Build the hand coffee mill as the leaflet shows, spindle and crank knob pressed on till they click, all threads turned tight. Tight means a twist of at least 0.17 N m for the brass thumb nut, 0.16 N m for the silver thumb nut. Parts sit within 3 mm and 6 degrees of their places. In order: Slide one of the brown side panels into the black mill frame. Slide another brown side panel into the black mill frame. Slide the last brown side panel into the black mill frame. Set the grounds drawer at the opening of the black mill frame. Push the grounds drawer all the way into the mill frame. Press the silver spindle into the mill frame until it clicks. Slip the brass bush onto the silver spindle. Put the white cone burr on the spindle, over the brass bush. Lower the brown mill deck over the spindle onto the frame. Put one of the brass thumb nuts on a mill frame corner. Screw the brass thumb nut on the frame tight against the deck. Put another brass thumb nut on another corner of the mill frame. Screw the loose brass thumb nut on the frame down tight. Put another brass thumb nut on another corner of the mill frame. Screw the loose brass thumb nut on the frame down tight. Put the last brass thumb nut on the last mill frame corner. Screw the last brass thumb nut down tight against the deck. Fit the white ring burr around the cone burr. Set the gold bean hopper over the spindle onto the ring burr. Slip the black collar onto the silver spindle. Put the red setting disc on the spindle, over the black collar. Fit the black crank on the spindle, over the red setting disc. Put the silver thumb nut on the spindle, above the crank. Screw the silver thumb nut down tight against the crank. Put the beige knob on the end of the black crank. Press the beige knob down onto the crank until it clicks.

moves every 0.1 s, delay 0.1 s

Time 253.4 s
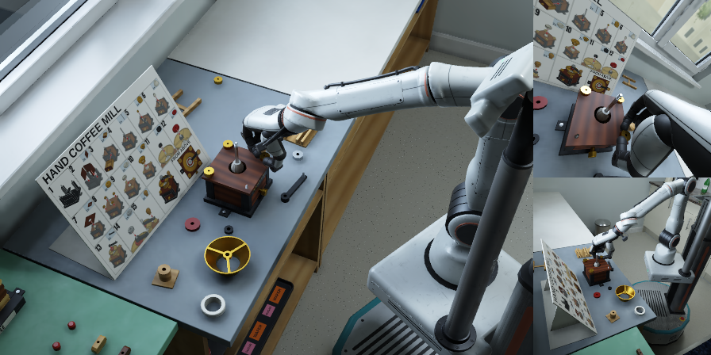C548 R501825556501600500440500580003t524549653i527582655m509564589r486561580l469560572e615719504

hold
R503499501t503513495i501488494r501501500l499500500
R505498503500502501500t500502499i500498499r501500500
R506497504t500499500i501500500
R506498503499502500500t500499500i501501500
Rt500499499i500501499
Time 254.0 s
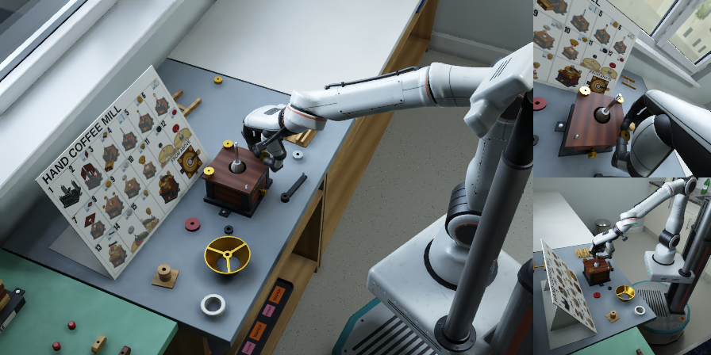C548 R501824557500600500441500581006t524546654i527584656m509564589r487561580l468560572e615719503

R504499502500501500500t499498499i499501499r499500500l501500500
Rt499493500i498507499m500499505r499499502l501500502
Rt500488503i498511500m500498510r500495505l502496505
Rt500492501i498510500m500498510r500498508l502495506
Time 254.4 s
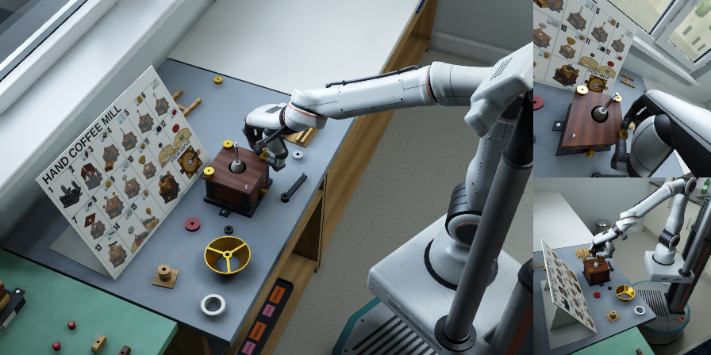C548 R502824557501600500442501581014t523541653i525591655m509563593r486560581l468559574e616719503

R501499500t501498500i499504501m500500508r500499506l501498507
Ri500500501m500500506r500500504
Rr500500503l500501504
Ri500499500r500500503
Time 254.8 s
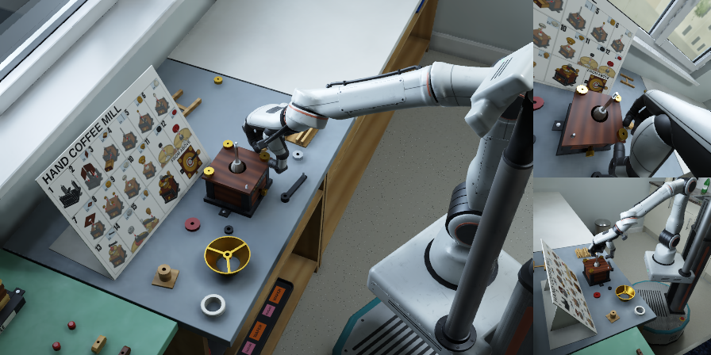C548 R502824557500600500442501581022t524536654i524597657m509562604r486557589l469556581e616719503

Rm500500501r500500503l501500502
Rr500500503
Rl501499501
hold
R501497500
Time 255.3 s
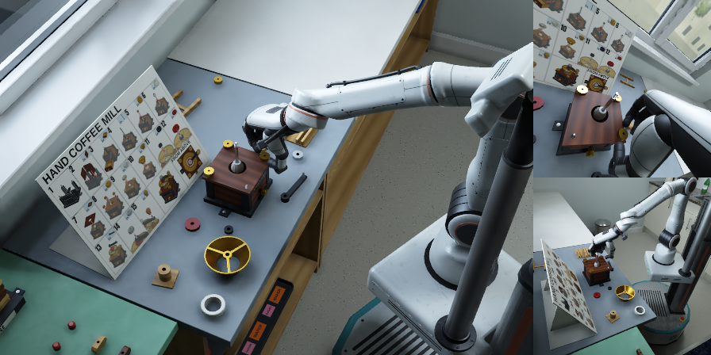C548 R502824557500600500442501581021t524537654i524597656m509561605r486557593l470555584e616719503

R501490500
R500483502
R499480507
R496483516t500501500i500499500
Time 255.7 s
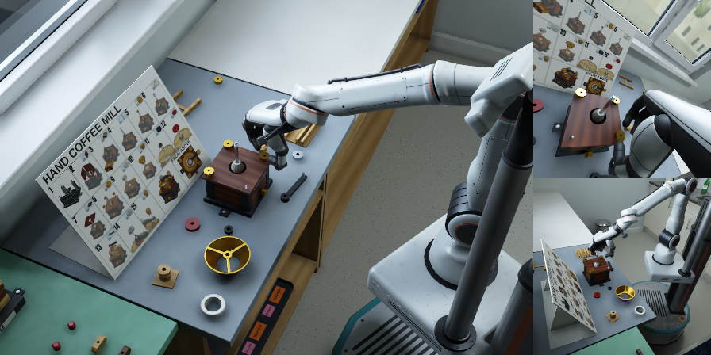C548 R502819558500600500442500581021t524537654i524597656m509561605r486557593l470555585e617719503

R491486530t500503500i500496499m500500498r500500499l500501498
R487490541t500501500i500499500m500500501r500500501l500501500
R486491547m500500501l500500501
R485493549
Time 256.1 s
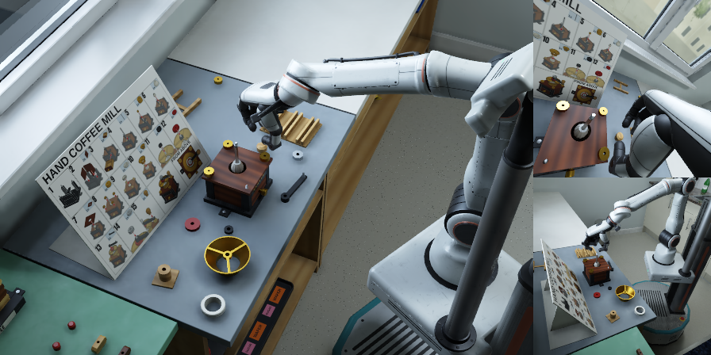C548 R497814572501600499442501581018t524538654i524595656m509561605r486557594l470556584e608720507

R485496550
R485500549
R485504550
R485508549
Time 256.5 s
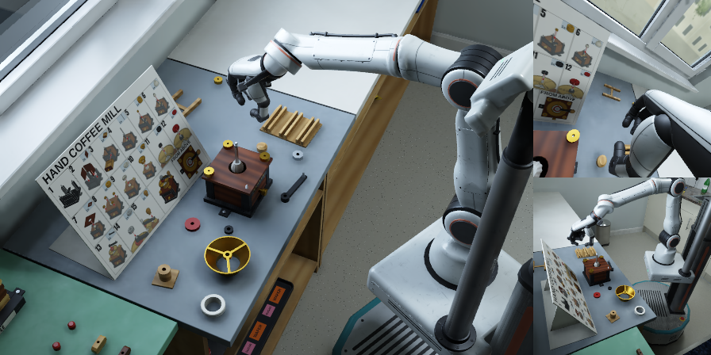C548 R489813593501600498442502581019t524538654i524595656m509561605r486557594l470555585e595723518

R485511549
R486511548
R486511548
R485512548
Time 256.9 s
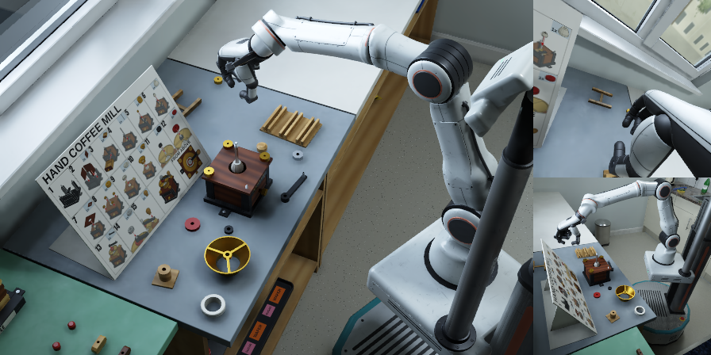C548 R482818615501600498442502581019t524538654i524595656m509561605r486557594l470555585e582731531

R485512547
R485512547
R485511548
R485511547
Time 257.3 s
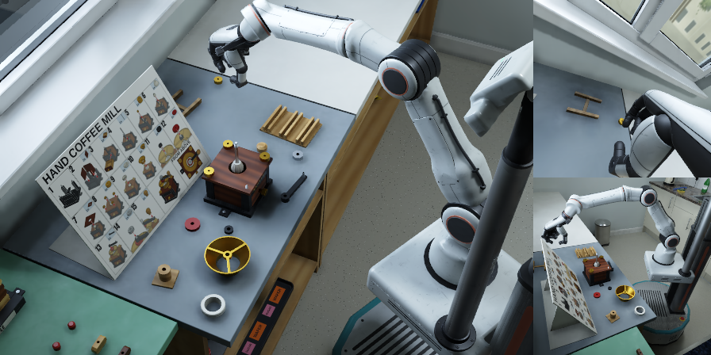C548 R475823636501600498442502581019t524538654i524595656m509561605r486557594l470555585e571745545

R487511544
R489511536502500502500
R492510524
R495509512
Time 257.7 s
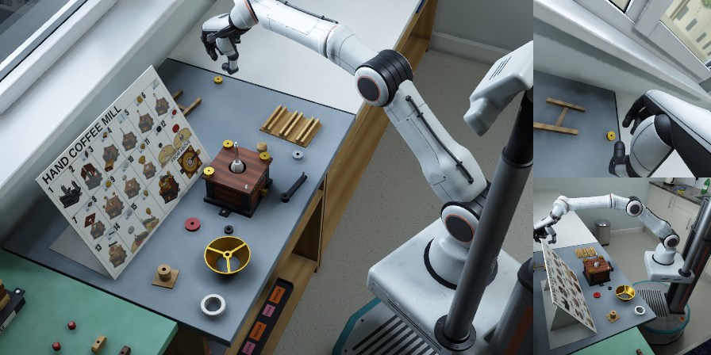C548 R469829654501600499441501581019t524538654i524595656m509561605r486557594l470555585e564761557

R498506504
R500503501
hold
R501500499
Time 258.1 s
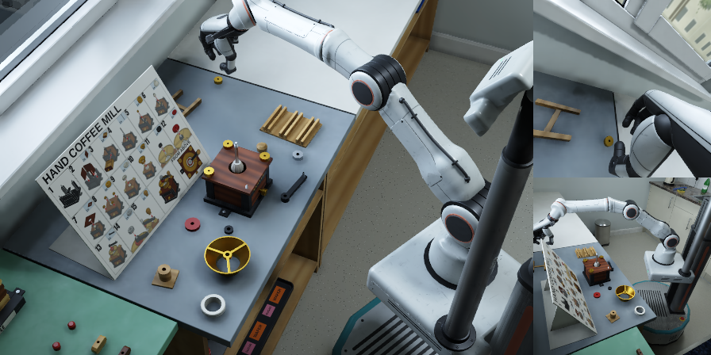C548 R468831656500600500442500581019t524538654i524595656m509561605r486557594l470555585e564762558

hold
hold
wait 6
R501498499
hold
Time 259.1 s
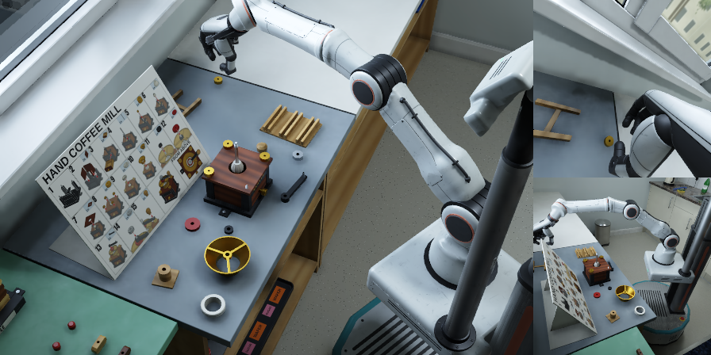C548 R468832656500600500442500581019t524538654i524595656m509561605r486557594l470555585e564762557

hold
hold
R501505499
R500512499
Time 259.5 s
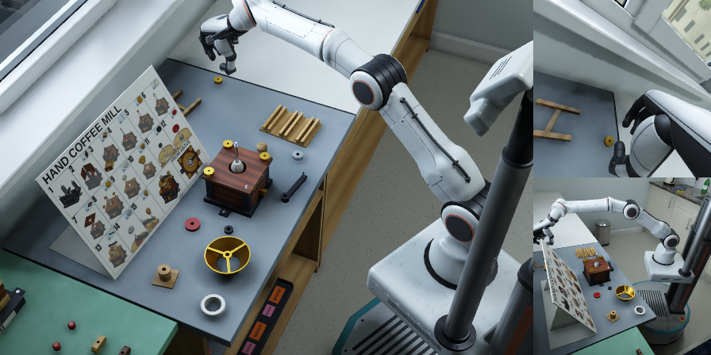C548 R468832655500600500442500581019t524538654i524595656m509561605r486557594l470555585e564762557

R499521499
R499527499
R500527499
R500521500
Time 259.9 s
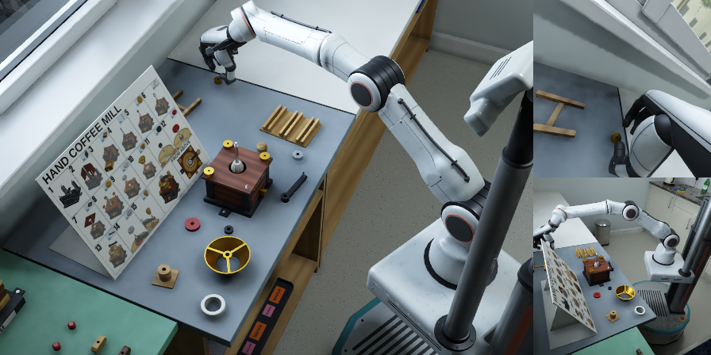C548 R467843655500600500442500581019t524538654i524595656m509561605r486557594l470555585e563764558

R501513500
R501508499
R501503499
hold
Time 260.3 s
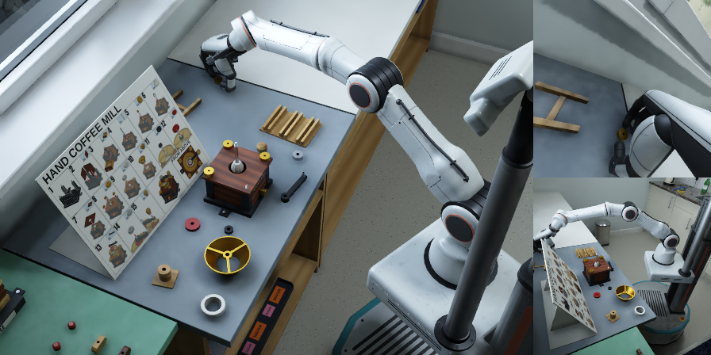C548 R467848655500600500442500581019t524538654i524595656m509561605r486557594l470555585e562765558

R501500500500500499500
Rt500502500i500497500
Rt500505500i500495500
hold
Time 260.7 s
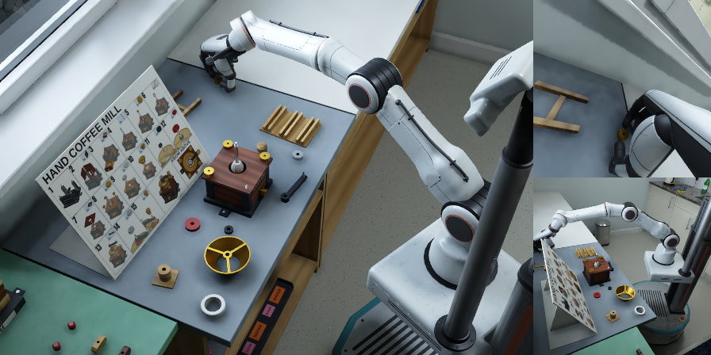C548 R467848655500600500442500581016t524540654i524593656m509561605r486557594l470555585e562766559

Ri500496500
Ri500496500
Rt500501500i500496500
R501499499t500502500i500496500
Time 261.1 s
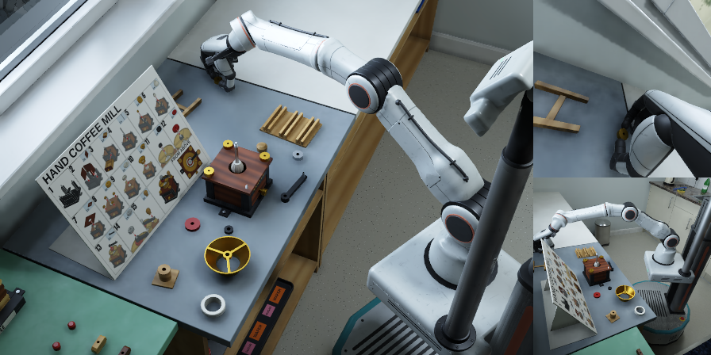C548 R467848655501600500442500581010t524543654i525588656m509561605r486557594l470555585e562766559

Rt500503501i500496501
Rt500504500i500499500
Rt500501499r500500499l500500499
Rt501502498i501497498m500500497r500501497l500500497
Rt501504498i501495498m500499495r500500496l501501496
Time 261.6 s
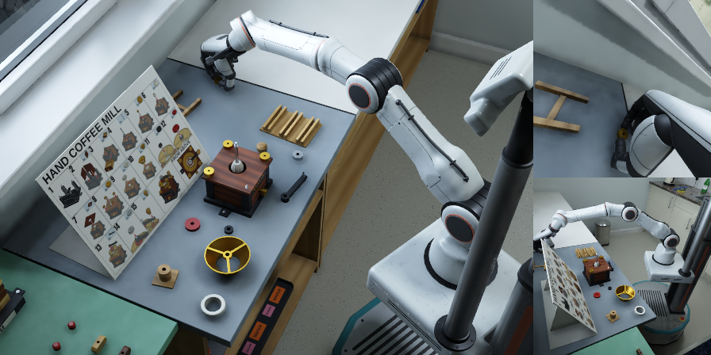C548 R467848655501600500442500581008t524545655i525587656m509561605r486557594l470555584e562766559

Rr500500496l501501496
Rt501506498i501495498m500500495r500500496l501501496
Rm500500495r500500496l501501497
Rm500500496r499500496l501501497
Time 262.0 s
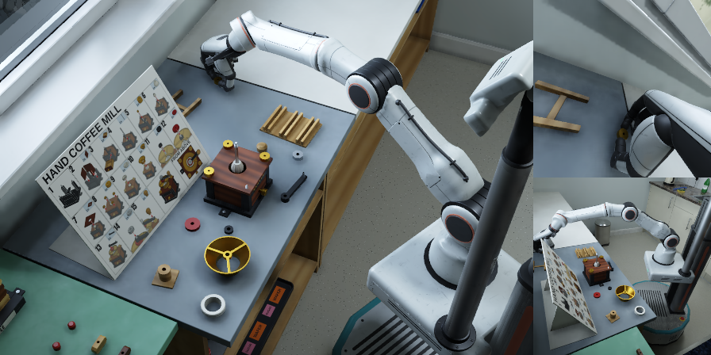C548 R467848655501600500442501581006t525546654i526585656m509561599r486557588l470557579e562766559

Ri500495498m500500496r499501496l500501497
Rm500500496r500501496l500501497
R502494499m500500496r500501496l500501497
R503489496500501500500m500501497r500501497l500501497
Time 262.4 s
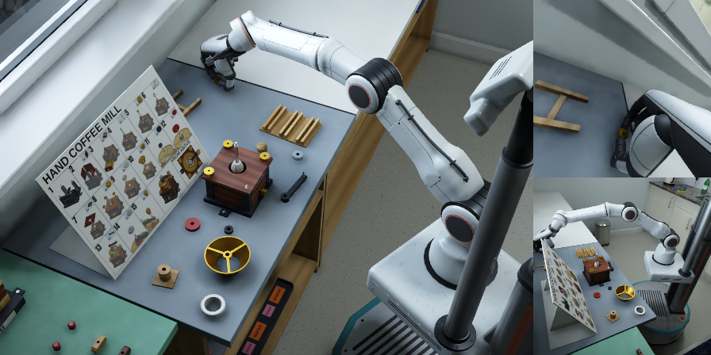C548 R467848655501600500442501581006t525546654i525586656m509561593r486558583l470558575e562765558

R507487487500503501500
R512487476500505501500m500502498r499502498
R517485466500507500500
R520483459500508499500
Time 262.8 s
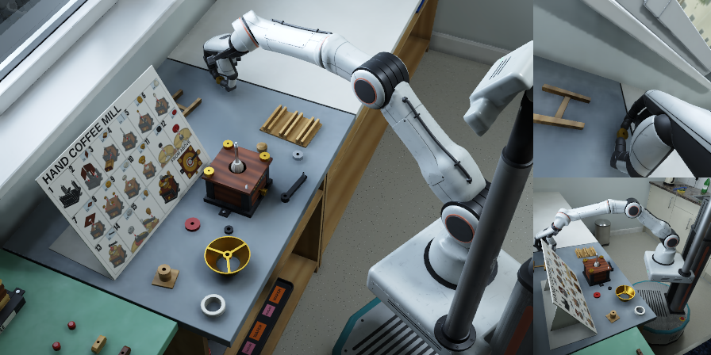C548 R471843648499600500446500584007t525546654i525586656m509563590r486560580l469559573e567752551

R521482456500509499500
R521482455500510499500
R522483455499509499500
R522483456499509499500
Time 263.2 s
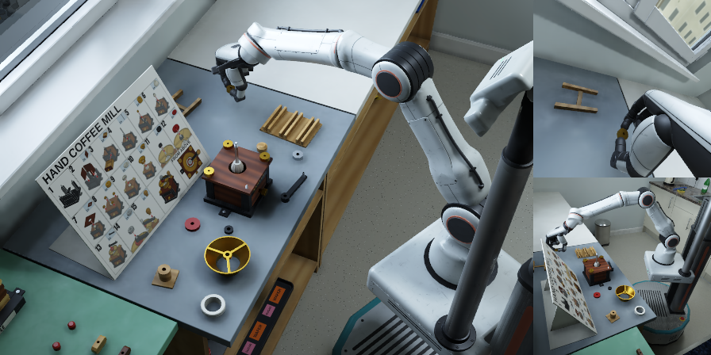C548 R480835629499600501459498591007t525546654i525586656m509563590r485560580l469559572e576736536

R522483456499510499500
R521482455499509499500
R521482456499509498500
R522482455499509498500
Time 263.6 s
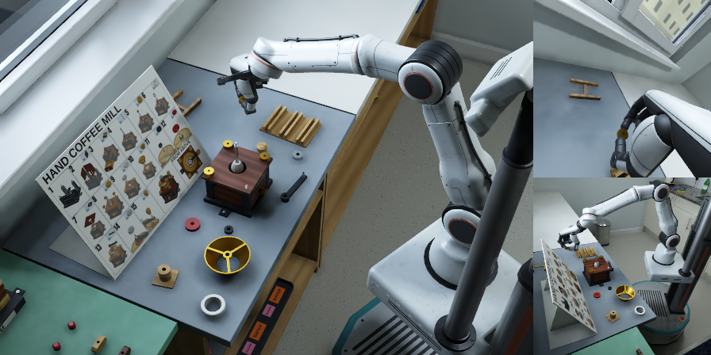C548 R490828609498600502472498596007t525546654i525586656m509563590r485560580l469559572e587727522

R521483456498509499500
R520484455498510499500
R516485453499511498500
R512487451499512498500
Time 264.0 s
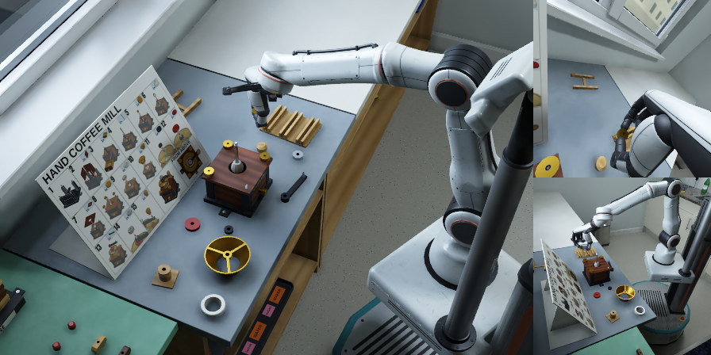C548 R499821590498600502487498599007t525546654i525586656m509563590r485560580l469559572e597722512

R506490449499514499500
R500494449498515499500
R494497449498516499500
R490499449498517499500
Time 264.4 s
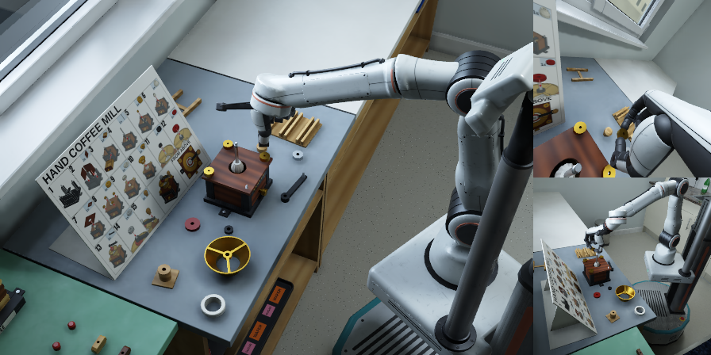C548 R501817568499600503508498600007t525546654i525586656m509563590r485560580l469559572e598722507

R487499448498517499500
R487500450498516499500
R488500452499515499500
R489501457499514499500
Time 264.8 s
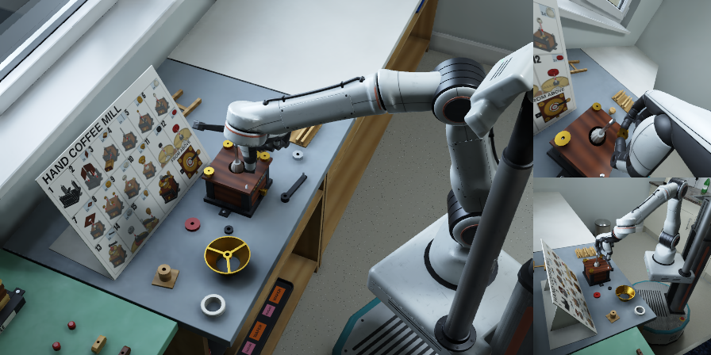C548 R496817546499600503533497594007t525546654i525586656m509563590r485560580l469559572e588724504

R492502469498511499500
R496504481498507499500
R498504491
R499503496
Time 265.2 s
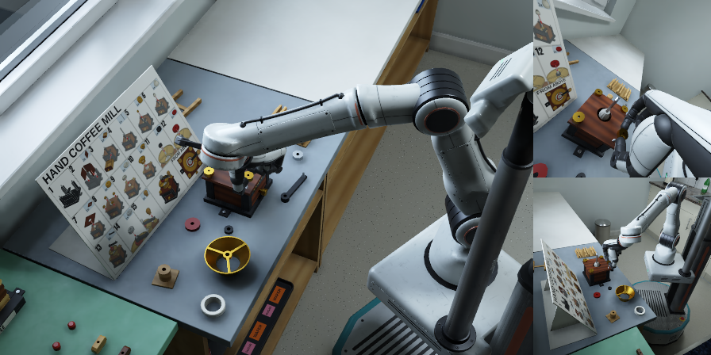C548 R493818534501600503546497589007t525546654i525586656m509563590r485560580l469559572e581727502

R501502499
hold
hold
hold
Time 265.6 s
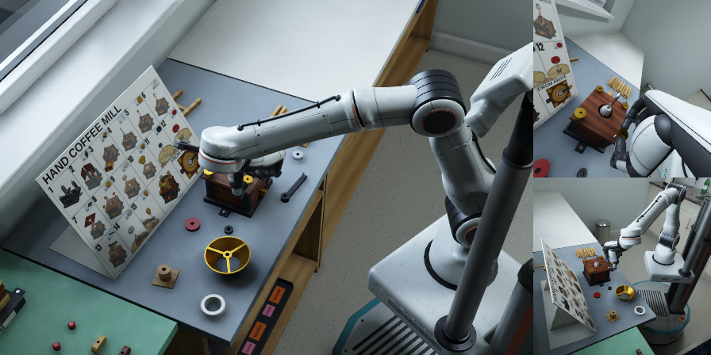C548 R493819533501600502546498589007t525546654i525586656m509563590r485560580l469559572e581727502

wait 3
R499501501
R498503502
R498504503500500499500
R499503502t500505499i501494498m500501499r500502499
